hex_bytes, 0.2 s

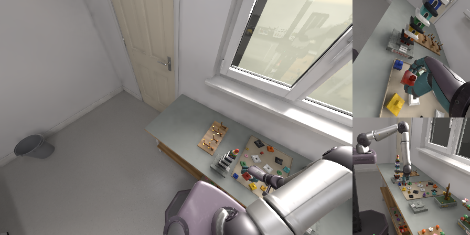R 481 883 162, 0 100 1, -55 -1 84, 37, tips 15 20 124, 24 72 125, 6 72 125, -10 40 60, -21 39 54. Base. Camera 933, 0 80 60, 100 0 0

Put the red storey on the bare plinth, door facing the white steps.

7F37FE7B8800800800C4080080080080080080080080080080180B7ED7FC80A7F2800800800
